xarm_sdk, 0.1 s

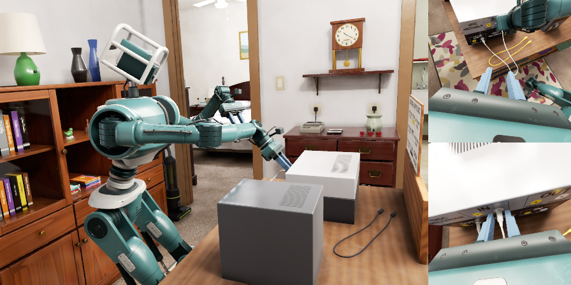R 620 46 124, 66 -16 -73, -25 -97 -1, 24. L 410 257 265, 44 -53 -72, -77 -64 0, 33. Base. Camera 579 -1223 494, -19 96 -20, 98 18 -6
right.set_servo_cartesian([619.6, 46.0, 123.7, -179.1, -43.0, -15.2])
right.set_gripper_position(188)
left.set_servo_cartesian([409.9, 257.2, 264.7, 179.7, -44.0, -49.9])
left.set_gripper_position(255)
base.move(0.0, 0.0, 0.0)

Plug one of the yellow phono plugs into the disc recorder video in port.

right.set_servo_cartesian([619.7, 45.8, 123.9, -179.1, -43.0, -15.3])
right.set_gripper_position(255)
left.set_servo_cartesian([410.1, 257.3, 264.6, 179.7, -43.9, -49.9])
base.move(0.1, 0.0, 0.0)
